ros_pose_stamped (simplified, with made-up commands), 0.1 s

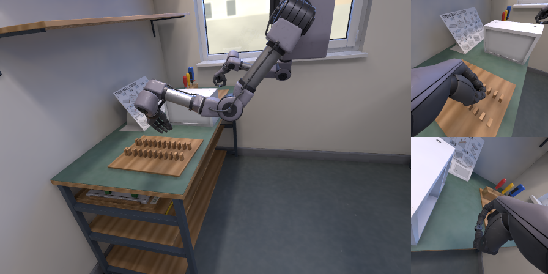R 469 -431 976, 2 -1 -100, 91 -40 2, 3, tips 15 33 108, 22 56 109, 5 45 64, -12 42 58, -28 40 52. L 555 220 982, -37 -33 -87, -77 63 9, 0, tips 15 -41 124, 21 -51 126, 5 -50 125, -11 -51 122, -29 -52 110. Base. Camera 70 1070 1417, 31 -83 -47, -95 -29 -11
right_pose: {position: {x: 0.4692, y: -0.4314, z: 0.9756}, orientation: {x: 0.838, y: 0.546, z: 0.006, w: 0.011}}
right_gripper: {position: 0.0030}
right_thumb: {thumb_x: 0.0152, thumb_y: 0.0326, thumb_z: 0.1084}
right_index: {index_x: 0.0217, index_y: 0.0565, index_z: 0.1091}
right_middle: {middle_x: 0.0050, middle_y: 0.0447, middle_z: 0.0641}
right_ring: {ring_x: -0.0116, ring_y: 0.0418, ring_z: 0.0576}
right_little: {little_x: -0.0277, little_y: 0.0399, little_z: 0.0522}
left_pose: {position: {x: 0.5546, y: 0.2197, z: 0.9819}, orientation: {x: 0.426, y: -0.867, z: 0.071, w: 0.249}}
left_gripper: {position: 0.0000}
left_thumb: {thumb_x: 0.0146, thumb_y: -0.0412, thumb_z: 0.1237}
left_index: {index_x: 0.0208, index_y: -0.0515, index_z: 0.1255}
left_middle: {middle_x: 0.0050, middle_y: -0.0500, middle_z: 0.1251}
left_ring: {ring_x: -0.0111, ring_y: -0.0510, ring_z: 0.1216}
left_little: {little_x: -0.0291, little_y: -0.0519, little_z: 0.1097}
base: {forward: 0.0000, left: 0.0000, turn_left: 0.000}

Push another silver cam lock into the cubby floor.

right_pose: {position: {x: 0.4789, y: -0.3845, z: 0.9938}, orientation: {x: 0.805, y: 0.593, z: 0.007, w: 0.011}}
right_gripper: {position: 0.0000}
right_thumb: {thumb_x: 0.0160, thumb_y: 0.0365, thumb_z: 0.1073}
right_index: {index_x: 0.0217, index_y: 0.0524, index_z: 0.1066}
right_middle: {middle_x: 0.0050, middle_y: 0.0447, middle_z: 0.0640}
right_ring: {ring_x: -0.0114, ring_y: 0.0411, ring_z: 0.0583}
right_little: {little_x: -0.0274, little_y: 0.0396, little_z: 0.0521}
left_pose: {position: {x: 0.5547, y: 0.2198, z: 0.9820}, orientation: {x: 0.426, y: -0.867, z: 0.071, w: 0.249}}
left_thumb: {thumb_x: 0.0155, thumb_y: -0.0444, thumb_z: 0.1232}
left_index: {index_x: 0.0207, index_y: -0.0483, index_z: 0.1246}
left_middle: {middle_x: 0.0050, middle_y: -0.0487, middle_z: 0.1242}
left_ring: {ring_x: -0.0116, ring_y: -0.0516, ring_z: 0.1216}
left_little: {little_x: -0.0293, little_y: -0.0523, little_z: 0.1097}
base: {forward: 0.0001, left: -0.0001, turn_left: 0.000}
